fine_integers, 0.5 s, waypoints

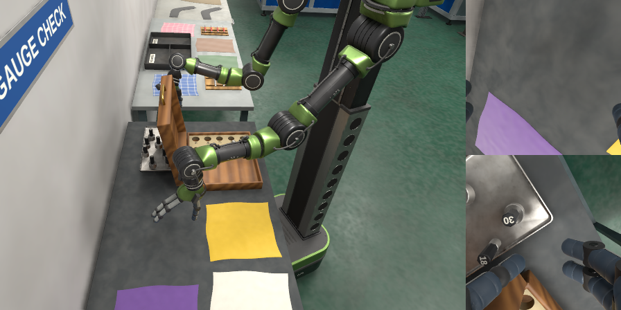R 528 -386 121, -6 -4 -100, -74 -67 7, 34, tips 0 -26 145, 12 25 147, -12 25 147. L 728 220 135, 48 0 -88, -88 0 -48, 126, tips 0 75 145, 12 -74 147, -12 -74 147. Base. Camera 919 875 1015, -38 -65 -66, -89 45 7
52768,-38561,12056,28220,-12452,-544,3382,0,-2573,14519,1151,2536,14678,-1151,2502,14659,72789,21999,13473,-19426,19425,-4925,12610,0,7519,14542,1151,-7410,14652,-1152,-7410,14652,0,0,0

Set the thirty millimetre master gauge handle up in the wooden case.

57863,-38307,9995,28174,-12490,-435,3405,0,-2625,14516,1152,2537,14687,-1151,2531,14654,72721,22028,13514,-19423,19421,-4942,12610,0,7519,14543,1152,-7410,14652,-1152,-7410,14652,27,9,0
